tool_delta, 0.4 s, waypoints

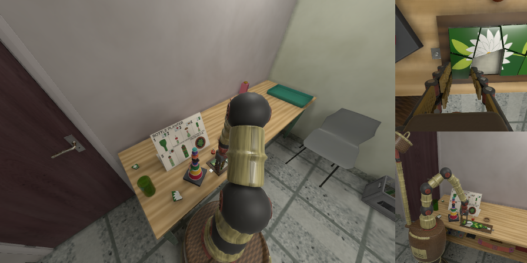R 162 850 493, 0 100 -1, 77 0 63, 38. Base. Camera 892, 0 70 71, 100 0 0

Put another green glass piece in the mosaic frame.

R499499505500500501510 B500500500
